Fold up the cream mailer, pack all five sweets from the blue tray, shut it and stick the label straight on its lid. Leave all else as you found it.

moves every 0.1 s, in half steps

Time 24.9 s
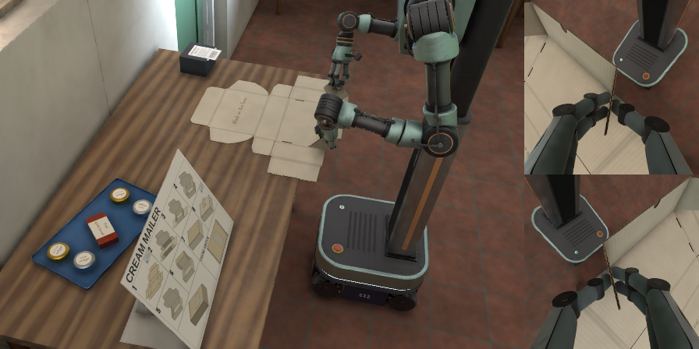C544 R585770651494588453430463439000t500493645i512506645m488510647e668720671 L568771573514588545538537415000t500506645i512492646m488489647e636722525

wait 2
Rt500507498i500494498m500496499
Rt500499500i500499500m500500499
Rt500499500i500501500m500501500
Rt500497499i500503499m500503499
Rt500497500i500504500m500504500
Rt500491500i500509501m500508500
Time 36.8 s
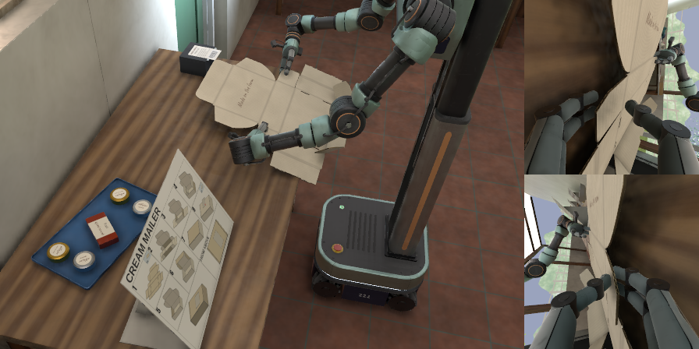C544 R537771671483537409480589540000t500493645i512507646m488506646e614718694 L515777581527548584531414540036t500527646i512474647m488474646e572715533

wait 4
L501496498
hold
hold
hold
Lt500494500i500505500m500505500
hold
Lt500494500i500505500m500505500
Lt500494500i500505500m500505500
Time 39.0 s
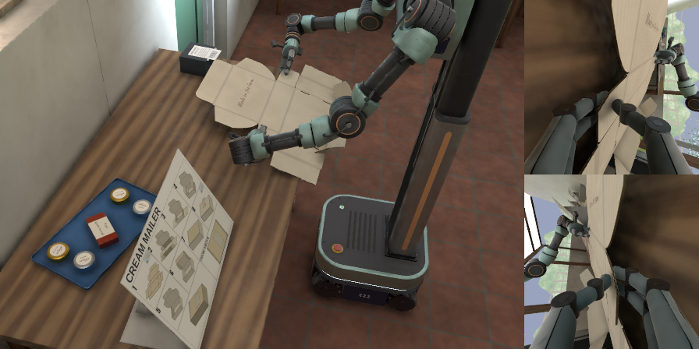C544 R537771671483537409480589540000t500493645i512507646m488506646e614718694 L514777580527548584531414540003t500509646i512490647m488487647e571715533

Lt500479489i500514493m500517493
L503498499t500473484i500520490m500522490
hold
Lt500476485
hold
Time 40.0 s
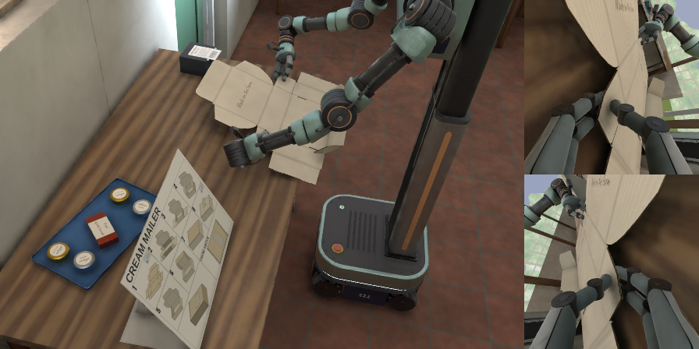C544 R534778669494549413446572544000t500493645i512510646m488505646e603715691 L513778579532549581567428517000t500505644i512488647m488492646e564710535

R497506494524470549500 L502504501501528555500t500478487i500526487m500516492
R512492495513478557500i500474486 L514492499511520556500
R518486496508482563500 L519484499519518558500t500479488i500529486
R516486495506482562500 L517484498521518559500
R513490498509480561500 L512488499520520560500
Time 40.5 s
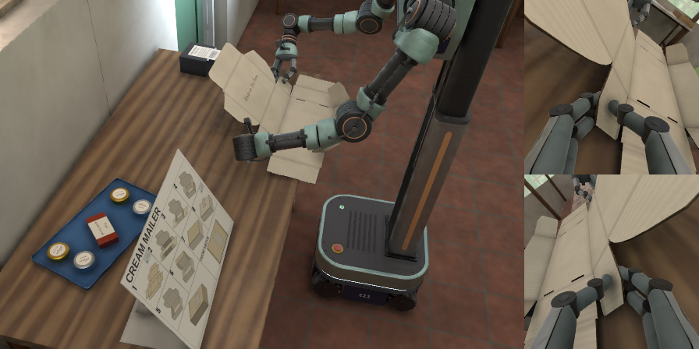C544 R535778669485555418412531537000t500493644i512511647m488505646e614720690 L515777578521555581595469497000t500504644i512486648m488492646e577718531

R508492497509478559500 L507490499517522558500
R508492497510478557500 L507490499513524557500
R508492497514482564500 L508492497514520564500t500480489i500530485
R510496498521490581500 L510496498518512582500
R513500498525494594500t500520489i500473485 L513498498519508596500
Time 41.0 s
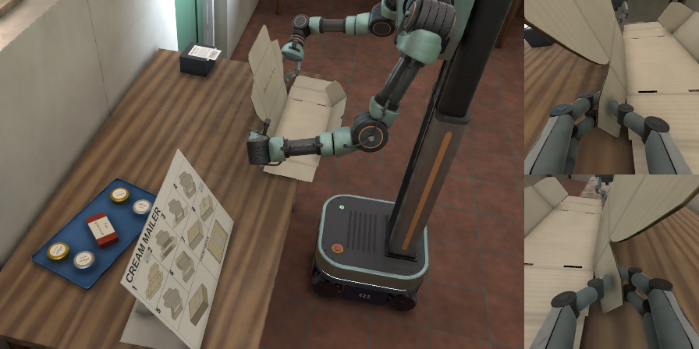C544 R536776668467551420406473521000t500494644i512511647m488505647e627722691 L516776578504550586594527480000t500504644i512486648m488492646e590722525

R514504499530490597500 L514500499513512600500
R512510499536484591500 L512504499505518598500
R511518501544480580500 L510510498495520590500
R513522498548482568500t500518491i500471485m500480489 L512512499487520581500
R515520497547484556500 L514512499481518571500t500481489i500530484
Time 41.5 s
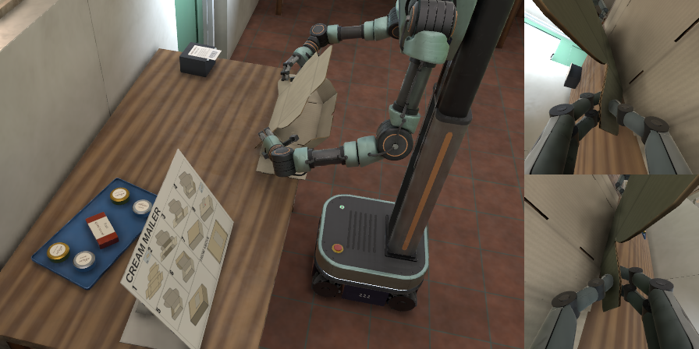C544 R539776667444541427450414490000t500494644i512511647m488505647e642723689 L519777578480540589541586470000t500504644i512488647m488492646e604723521

R514510494542488545500 L514508499480514560500
R512504495527494526500 L512504499486508535500
R510506498508498506500 L507502499494502511500
R502504501489504483500 L499500502504496480500t500479488m500514492
R495502504474508464500 L490496502509492457500
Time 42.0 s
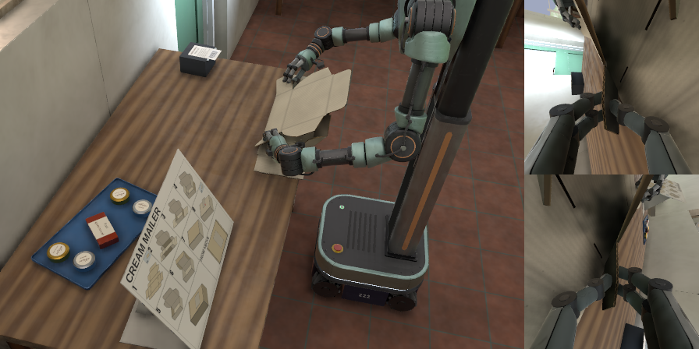C544 R540777667441542431466410474000t500493644i512511647m488505646e645723688 L521777577476542587521590462000t500504644i512488647m488493646e608724520

R490498506467512455500 L485494503511490445500
R486496506466512453500 L485492503512488443500
R486492504470512450500t500521489i500475486m500482490 L487492502507486443500
R487492502474514450500 L488494501502488445500
R487494502475514448500 L487492502500486444500
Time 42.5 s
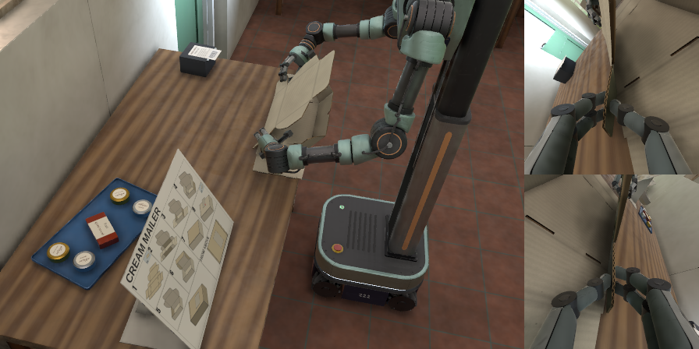C544 R537776668451545425429429503000t500493645i512508646m488505646e637723690 L517776578488545588566570473000t500504644i512490647m488491646e599723522

R486494501474514446500 L485492503499486441500
R478496504474512430500 L477494506493488427500
R469496507474510412500 L469496508487490409500
R469500507479506419500 L470498509484494419500
R479506505487502434500 L478502507486498436500
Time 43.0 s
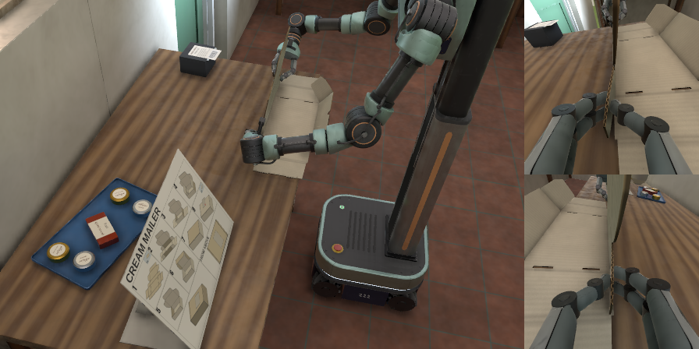C544 R531775669475552419403487522000t500493645i512508646m488505646e617720691 L511775579512552584597512479000t500504644i512490647m488491646e579718529

R487510502489498447500 L486502506489500447500
R495510502491498457500 L493502505491502457500
Lt500480489m500518492
R508510497499500493500 L504500502498500495500
hold
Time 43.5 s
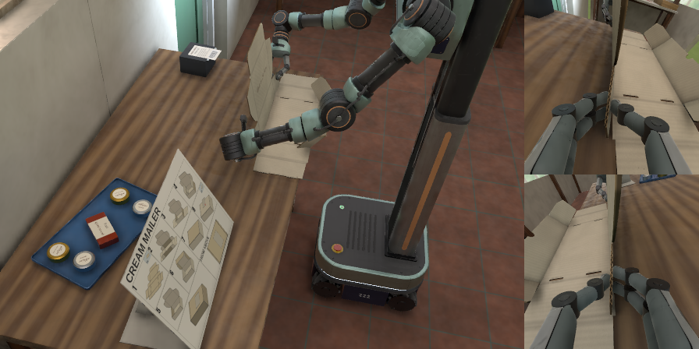C544 R528775670490552415404517522000t500492645i512507646m488505646e602715691 L508776579527552581596482479000t500505645i512491646m488491646e565711535

hold
hold
R507510499
hold
L503500504
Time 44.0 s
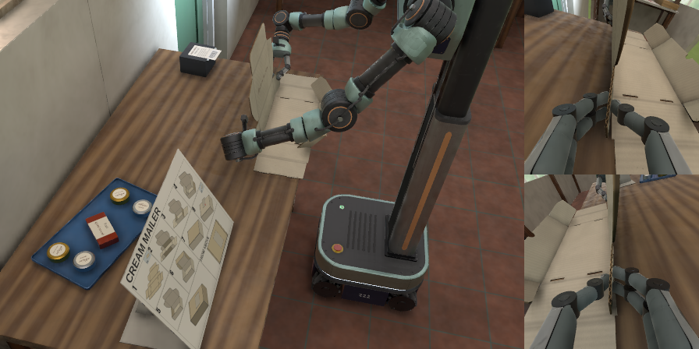C544 R528775670490552415404517522000t500492645i512507646m488505646e602715691 L509776579527552581596482479000t500505645i512491646m488491646e565711535

Rt500521489i500479488m500482491 Lt500481489i500523486m500517493
R510508498502510496500t500518491i500481489m500485493 L507500504498488499500t500484491i500521487m500514494
R511508497504522493500t500516492i500482490m500486493 L512498504495474497500t500486493i500520489m500513495
R514506496505530491500t500515493i500483491m500487494 L519496503493466496500t500487494i500519490m500512496
R514504494505532494500t500514493i500484491m500487494 L520494504493464496500t500488494i500518490m500511496
